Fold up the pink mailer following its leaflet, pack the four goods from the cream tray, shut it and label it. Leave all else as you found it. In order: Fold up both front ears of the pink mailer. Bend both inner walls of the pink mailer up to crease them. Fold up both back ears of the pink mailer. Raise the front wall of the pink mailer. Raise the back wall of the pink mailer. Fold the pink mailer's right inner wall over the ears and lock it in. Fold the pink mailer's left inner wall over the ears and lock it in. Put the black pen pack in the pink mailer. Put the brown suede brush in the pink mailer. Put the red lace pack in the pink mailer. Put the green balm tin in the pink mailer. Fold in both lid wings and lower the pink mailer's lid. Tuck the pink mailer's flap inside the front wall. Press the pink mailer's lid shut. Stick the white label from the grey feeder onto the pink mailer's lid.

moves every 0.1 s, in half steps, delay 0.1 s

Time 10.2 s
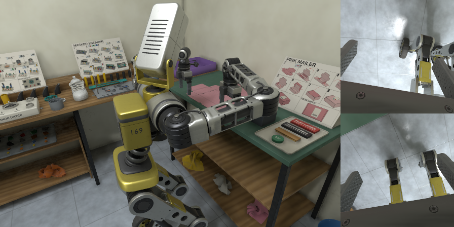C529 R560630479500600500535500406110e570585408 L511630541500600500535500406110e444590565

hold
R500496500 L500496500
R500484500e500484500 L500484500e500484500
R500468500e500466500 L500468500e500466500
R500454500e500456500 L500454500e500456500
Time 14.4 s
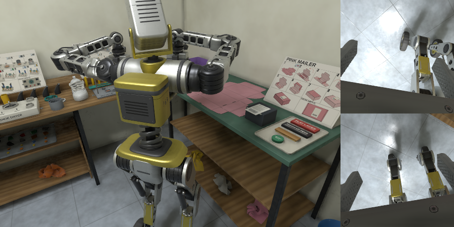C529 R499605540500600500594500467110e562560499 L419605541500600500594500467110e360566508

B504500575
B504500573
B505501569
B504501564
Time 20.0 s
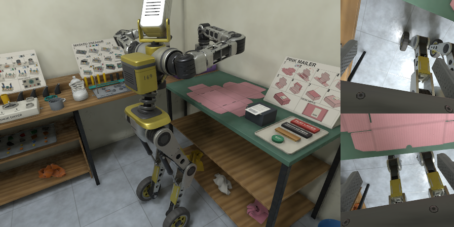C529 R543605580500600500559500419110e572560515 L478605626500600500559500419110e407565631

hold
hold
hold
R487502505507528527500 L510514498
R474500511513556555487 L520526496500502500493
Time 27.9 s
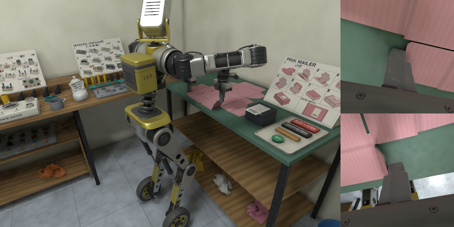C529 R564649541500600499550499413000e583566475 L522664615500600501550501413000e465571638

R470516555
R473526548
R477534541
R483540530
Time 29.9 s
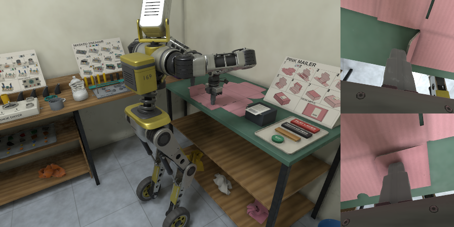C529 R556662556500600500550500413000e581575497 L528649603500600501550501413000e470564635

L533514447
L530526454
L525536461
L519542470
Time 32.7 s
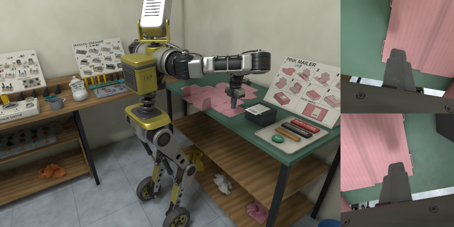C529 R582654524500600500549500413000e582568460 L517654639500600499549499413000e452568640

R555540481 L513540557
R524540497e505514513 L512540522
R507524505e505506513 L509526504
Re501502506
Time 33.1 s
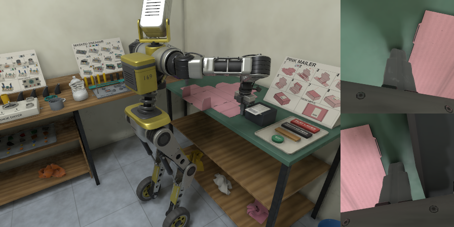C529 R593662521500600500549500413000e581572458 L520662649500600499549500413000e456574640

R500502500
hold
R498500502 L502500498
R495506507 L502506491
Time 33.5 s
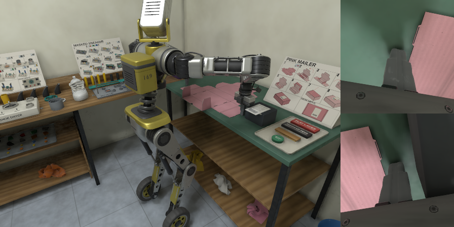C529 R593663521500600500549500413000e582572459 L520663649500600500549500413000e457574639

R492510512 L505510485
R492508512 L505508485
R496500511 L504502489
R496496509 L503496493
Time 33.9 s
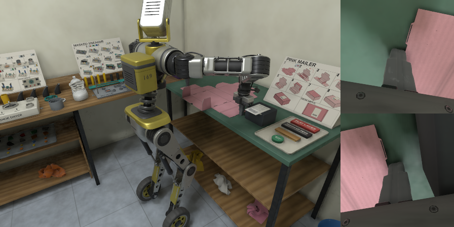C529 R591664523500600500549500413000e582573461 L521664647500600500549500413000e458574639

R497490507 L503490493
R497474507 L504474491
R494460511 L508460488
R491454518e500478498 L511454484
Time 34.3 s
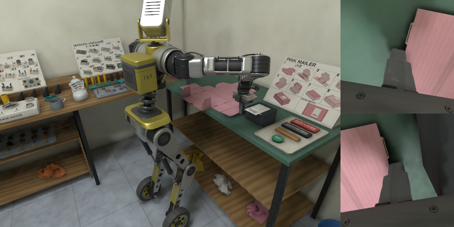C529 R591660523501600499549499413000e582572461 L521660646500600501549501413000e457573639

R486454523e499476506 L514456477
R482458532e501478514 L518460468e508482498
R480466534 L520466466
R487478525 L515478473
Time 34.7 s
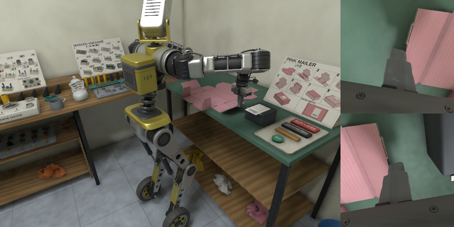C529 R589651528501600499549499413000e582568462 L523651642500600501549501413000e457569639

R494496511
R497502507
hold
L503504495
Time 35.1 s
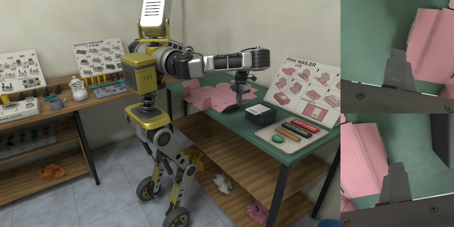C529 R588649529501600499549499413000e582566463 L524649640500600501549501413000e458567639

R502500498 L500500502498500500500
R514490477 L488490523
R535484471 L494484544
R568490503 L537490554
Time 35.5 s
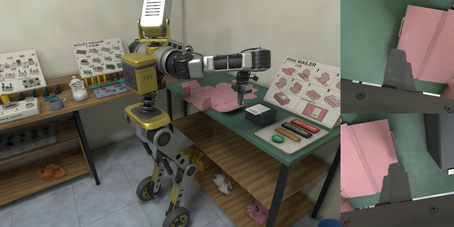C529 R590647526500600500549500413000e582566461 L523647644500600500549500413000e457567639

R590504542e511502555 L582504553
R586518565 L602518541
R561528576 L596530512
R510546586 L579546464e583536457
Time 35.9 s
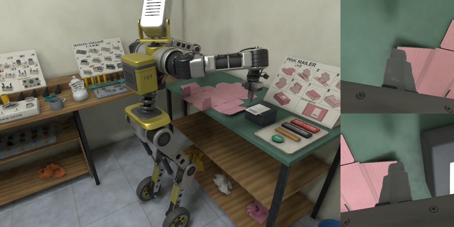C529 R607649536500600500549500413000e583568470 L540649654499600499549500413000e471571635

R473560583 L559558436e558528464
R471558559 L534560446
R482546532 L518548468
R490524514 L508524486
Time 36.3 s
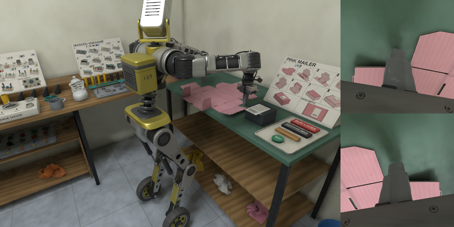C529 R604661551500600499549500413000e583575488 L551661643499600500549500413000e486579627

R497506505
hold
L500500500
hold
hold
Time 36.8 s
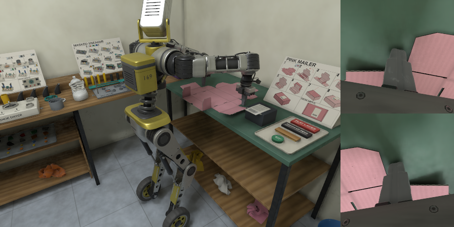C529 R603663552500600500549500413000e583577490 L552663642500600500549500413000e487581626

hold
R500502498
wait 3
R497506507 L503506493
R492510514 L508510488
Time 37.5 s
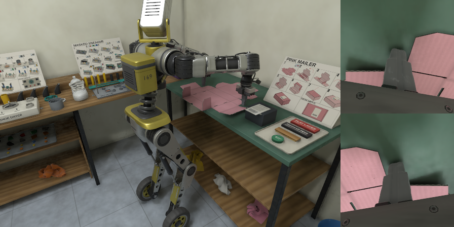C529 R603663551500600500549500413000e583577489 L552663642500600500549500413000e487581626

R489508516 L508508488
R491502516 L505504493
R492500514
R494494509
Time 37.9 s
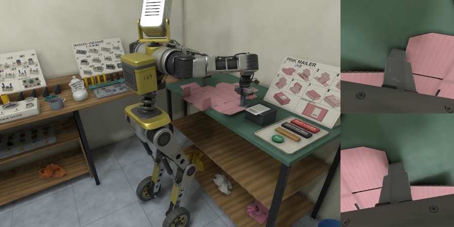C529 R602664554501600499549499413000e582578492 L553664640500600500549500413000e488582625

R494480509
R494464513
R489456518e501472504
R486454523e499472506
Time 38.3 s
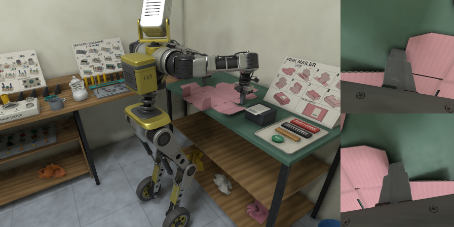C529 R602660555501600499549499413000e582576492 L553664640500600501549501413000e488582625

R480456534e497480515 L503502493
R474462546e493482526
R468476557e489492539
R463494562e486500552
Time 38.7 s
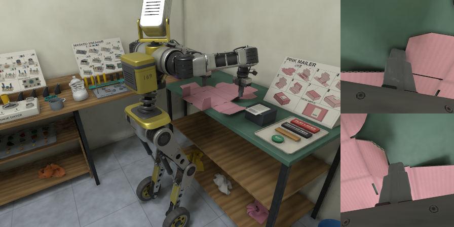C529 R598650560501600499549499413000e581571495 L553664641499600501550501413000e488582625

R465508560
R470514557
R473526550
R477534541
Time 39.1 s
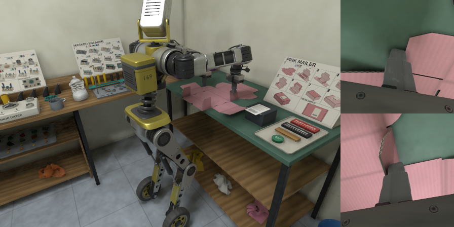C529 R591651573500600500549499413000e578572506 L553664640500600500549501413000e488582625

R483540530
R488544521
R494540511
R497534507
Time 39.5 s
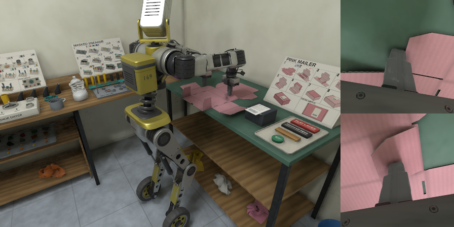C529 R587659580500600500549500413000e574579514 L553664640500600500549500413000e488582625

R500520502 L503502493
L504502491
L506500491
L506494491
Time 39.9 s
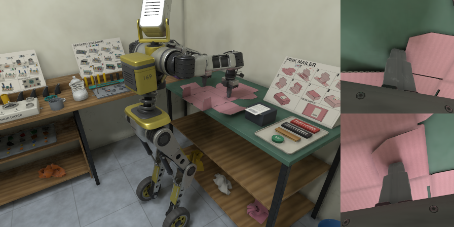C529 R586662581500600500549500413000e573581515 L553664640500600501550501413000e488582625

L506480489
L508468486
L511460482
L515456475
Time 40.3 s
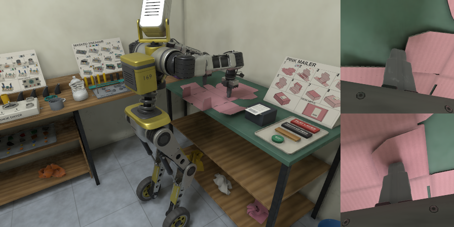C529 R586662581500600500549500413000e573581515 L553660639500600501550501413000e488579626

L521458463e507468495
L528466454
L532480443
L537496436
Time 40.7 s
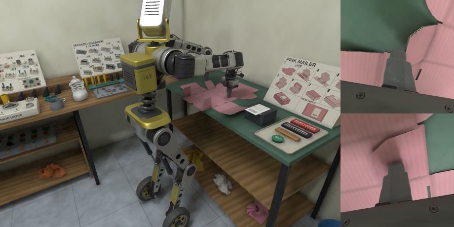C529 R586662581500600500549500413000e573581515 L556650634500600501550501413000e489573625

L536506442
L533516447
L528528454
L525538461
